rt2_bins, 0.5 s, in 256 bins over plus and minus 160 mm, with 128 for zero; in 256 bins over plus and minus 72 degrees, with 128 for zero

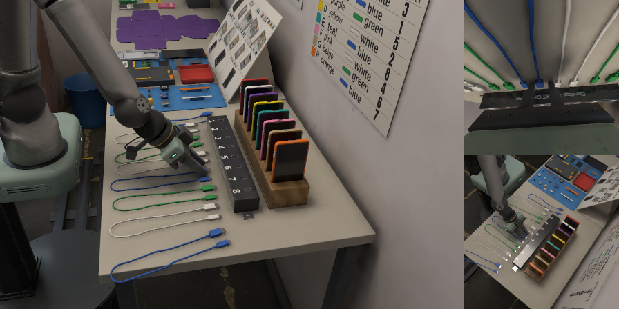R 458 -230 16, 64 0 -77, 0 100 0, 26. Base. Camera 338 -1004 621, 20 79 -59, 97 -22 4

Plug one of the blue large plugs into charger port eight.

0 128 128 127 128 128 128 254 128 128 128
